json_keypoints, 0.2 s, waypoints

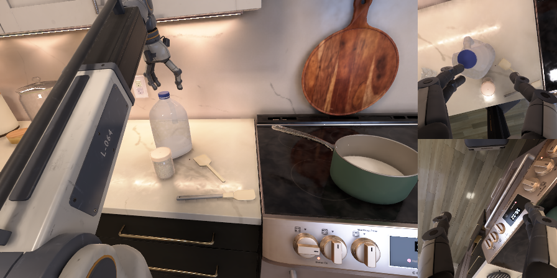R 663 -13 162, 0 0 -100, 0 100 0, 126, tips 0 -75 146, 12 74 147, -12 74 147. L 304 734 291, 17 16 -97, 70 -72 1, 80, tips 0 49 145, 12 -49 147, -12 -48 147. Camera 213 7 483, 25 82 -51, 94 -34 -8
{"right": {"points": [663.1, -12.5, 281.6, 662.9, -85.7, 161.7, 662.9, 60.4, 161.5], "thumb": [0.0, -74.9, 145.6], "index": [11.5, 73.6, 146.7], "middle": [-11.5, 73.6, 146.7]}, "left": {"points": [283.1, 714.4, 407.4, 339.1, 697.9, 291.2, 269.1, 769.9, 290.6], "thumb": [0.0, 49.2, 145.4], "index": [11.5, -48.5, 146.7], "middle": [-11.5, -48.1, 146.6]}}

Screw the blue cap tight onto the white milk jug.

{"right": {"points": [663.0, -12.8, 281.2, 662.9, -85.8, 161.2, 662.9, 60.3, 161.1]}, "left": {"points": [293.9, 674.3, 411.9, 350.0, 657.7, 295.8, 279.9, 729.6, 295.1], "thumb": [0.0, 49.7, 145.5], "index": [11.5, -48.9, 146.4], "middle": [-11.5, -48.2, 146.6]}}
